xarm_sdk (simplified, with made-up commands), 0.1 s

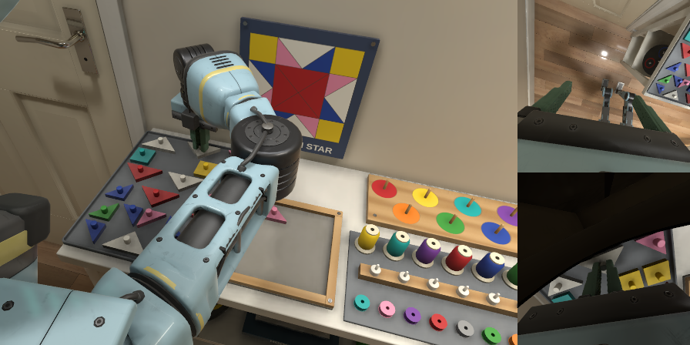R 650 -185 29, 0 1 -100, -27 -96 0, 11. L 421 222 241, 0 0 -100, 0 -100 0, 110. Camera 29 -382 579, 71 6 -70, 14 -99 6
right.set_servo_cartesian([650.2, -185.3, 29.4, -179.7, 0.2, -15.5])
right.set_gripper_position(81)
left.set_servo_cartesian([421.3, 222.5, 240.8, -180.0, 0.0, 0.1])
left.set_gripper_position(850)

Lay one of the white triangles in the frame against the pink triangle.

right.set_servo_cartesian([650.2, -185.3, 35.4, -179.7, 0.3, -15.5])
right.set_gripper_position(0)
left.set_servo_cartesian([421.3, 222.5, 240.9, -180.0, 0.0, 0.0])
